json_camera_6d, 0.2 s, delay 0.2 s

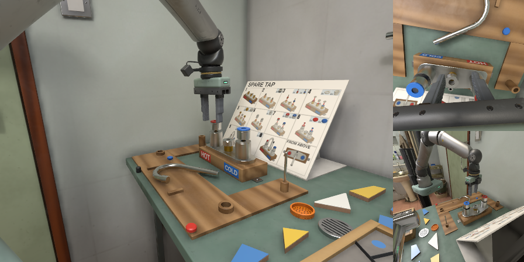R 49 -41 690, 5 97 24, -66 -15 73, 47. Base. Camera 285, -4 -97 -23
{"arm": {"position": [0.049, -0.041, 0.690], "rotation": [-0.747, 0.192, -0.637, -0.663, -0.148, 0.734], "gripper": 0.047}, "base": [0.000, 0.000, 0.000]}

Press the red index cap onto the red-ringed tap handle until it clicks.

{"arm": {"position": [0.030, -0.002, 0.596], "rotation": [-0.747, 0.187, -0.638, -0.664, -0.145, 0.734], "gripper": 0.035}, "base": [0.000, 0.000, 0.000]}
